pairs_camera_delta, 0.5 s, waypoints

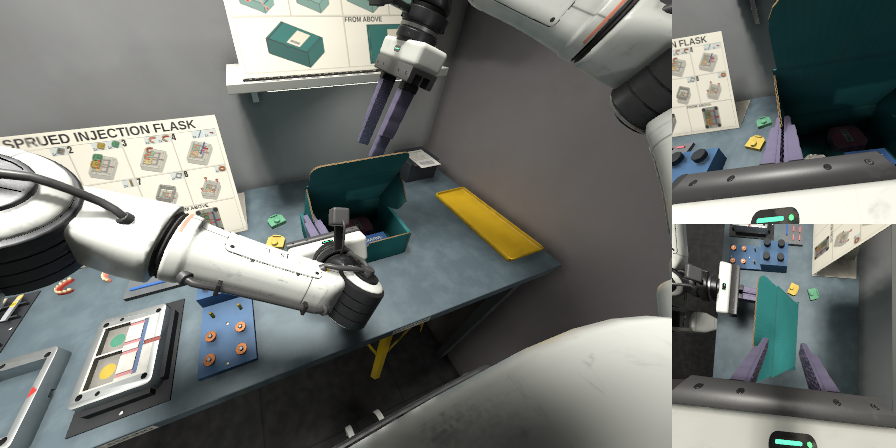R 69 -159 447, -32 74 59, -24 -67 70, 58. L -59 -7 508, -31 -38 87, 94 -23 24, 2. Base. Head -22 44. Camera 1253, 0 -72 -69

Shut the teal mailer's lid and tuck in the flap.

R: position x=-3 y=+52 z=+1 rotation rx=+0.6 ry=-2.3 rz=-3.8 grip=-3 | L: position x=+0 y=+0 z=+1 rotation rx=+0.1 ry=-0.3 rz=+0.0 grip=-2 | base forward=+0 left=+0 turn_left=+0.0
